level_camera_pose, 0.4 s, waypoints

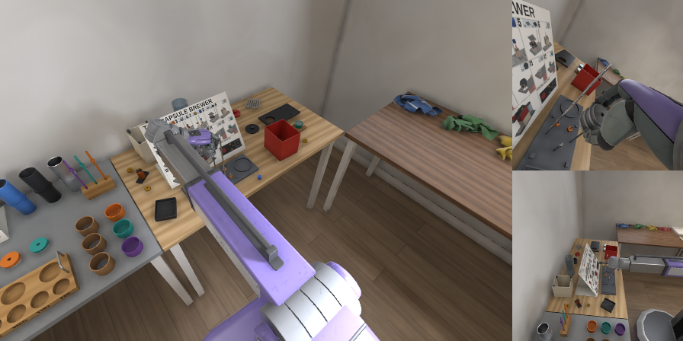R -186 678 709, 22 97 13, 84 -25 48, 40, tips 15 16 122, 24 71 123, 6 72 122, -8 29 64, -17 31 56. Base. Camera 894, 0 75 66, 100 0 0
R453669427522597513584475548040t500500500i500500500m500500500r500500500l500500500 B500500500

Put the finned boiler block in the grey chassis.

R453695427521597513584475548026t503530490i498483497m500488496r500500499l501500501
